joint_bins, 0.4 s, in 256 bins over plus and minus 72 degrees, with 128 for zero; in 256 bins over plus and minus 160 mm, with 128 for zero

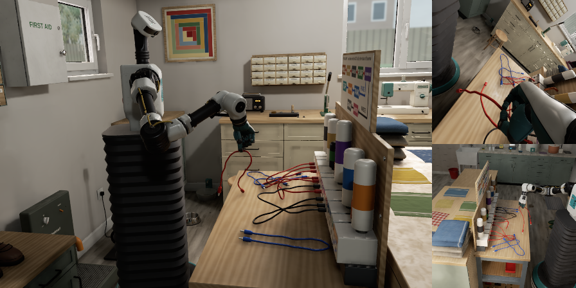R joints 10 56 118 79 -89 -43, 405 -343 229, 6 -17 -98, 35 93 -14, 0, tips 17 37 106, 19 51 108, 7 45 62, -10 43 56, -22 41 51. Torso joints 425. Base. Camera 210 -1754 593, 6 97 -22, 100 -7 -4

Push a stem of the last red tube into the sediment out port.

121 125 114 109 123 124 1 128 128 128 128 128 128 128 128 128 128 128 128 128 128 128 128 128 128 128
